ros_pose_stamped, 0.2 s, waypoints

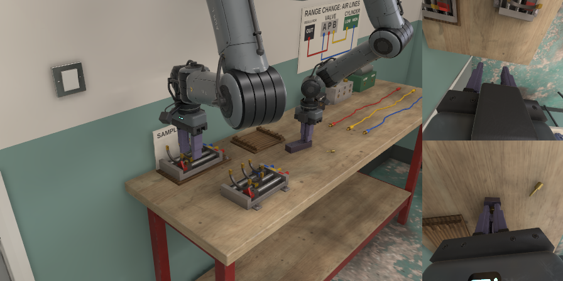R 211 -410 40, 0 0 -100, -100 -1 0, 11. L 200 182 205, 0 0 -100, -100 0 0, 42. Base. Camera -528 760 692, 67 -60 -44, -68 -73 -3
right_pose: {position: {x: 0.2112, y: -0.4099, z: 0.0397}, orientation: {x: -0.709, y: 0.705, z: 0.002, w: 0.000}}
right_gripper: {position: 0.0108}
left_pose: {position: {x: 0.2004, y: 0.1818, z: 0.2052}, orientation: {x: 0.708, y: -0.707, z: 0.002, w: 0.001}}
left_gripper: {position: 0.0419}
base: {forward: 0.0000, left: 0.0000, turn_left: 0.000}

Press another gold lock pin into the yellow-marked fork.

right_pose: {position: {x: 0.2112, y: -0.4099, z: 0.0398}, orientation: {x: -0.709, y: 0.705, z: 0.001, w: 0.000}}
right_gripper: {position: 0.0000}
left_pose: {position: {x: 0.2004, y: 0.1820, z: 0.2052}, orientation: {x: 0.708, y: -0.707, z: 0.002, w: 0.001}}
base: {forward: 0.0000, left: 0.0001, turn_left: 0.000}
